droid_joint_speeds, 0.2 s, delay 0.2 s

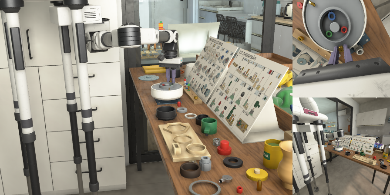R joints 92 99 -92 132 -85 83 -1, 562 -159 83, 0 -1 -100, -65 76 0, 17. Torso joints 613. Base. Camera -273 -1662 527, 40 87 -29, 90 -43 -3

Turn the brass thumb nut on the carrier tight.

[0.00, 0.10, -0.05, 0.00, 0.04, -0.11, 1.93, 0.93, 0.000, 0.000, 0.000, 0.00]
